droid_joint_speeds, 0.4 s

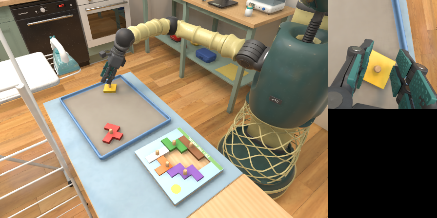R joints 148 87 45 104 73 83 50, 675 -704 85, 41 -29 -86, -57 -82 1, 39. Torso joints 393. Base. Camera 1201 143 732, -56 -49 -67, -66 75 0

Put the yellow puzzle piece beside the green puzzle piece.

[-0.05, 0.05, -0.05, 0.04, -0.06, -0.10, 0.04, 0.75, 0.000, 0.000, 0.000, 0.000]
